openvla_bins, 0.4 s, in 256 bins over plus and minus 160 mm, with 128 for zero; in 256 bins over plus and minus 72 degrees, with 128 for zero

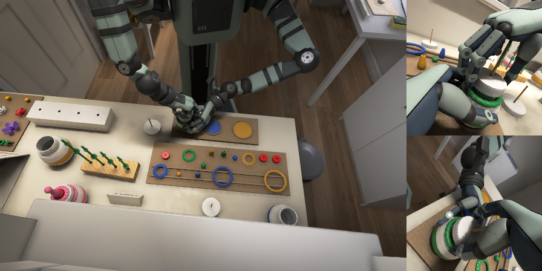R -65 -82 765, -2 47 88, 100 -3 4, 55, tips 14 5 104, 20 73 105, 5 72 105, -9 36 47. L -65 -63 797, -96 19 22, -7 -88 47, 66, tips 13 -1 105, 18 -78 107, 4 -80 105, -10 -79 102. Base. Camera 1478, 2 -47 -88

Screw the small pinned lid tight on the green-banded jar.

127 128 128 129 90 56 198 127 128 128 128 128 128 128 128 128 128 126 133 128 128 128 128 128 128 160 128 128 128 128 127 128 128 128 128 128 128 128 128 128 128
